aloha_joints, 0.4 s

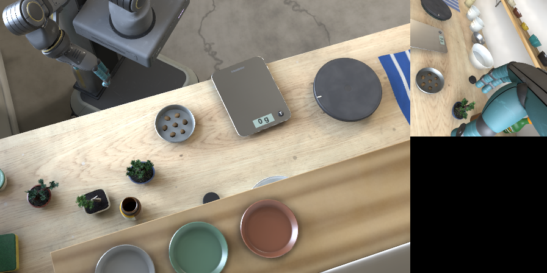R joints 93 19 12 42 36 110 -67, 194 -355 1232, 2 1 -100, 100 3 2, 67, tips 13 -1 105, 18 78 106, 3 79 105. Torso joints 479. Camera 638 -729 2375, -12 30 -95, 89 45 3
[1.627, 0.338, 0.216, 0.727, 0.636, 1.922, -1.174, 0.83, 0.013, -0.001, 0.105, 0.018, 0.078, 0.106, 0.003, 0.079, 0.105, 0.479]

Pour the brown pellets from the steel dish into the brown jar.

[1.625, 0.107, 0.253, 1.418, 0.781, 1.602, -1.528, 0.40, 0.013, 0.018, 0.105, 0.018, 0.061, 0.106, 0.003, 0.060, 0.105, 0.479]
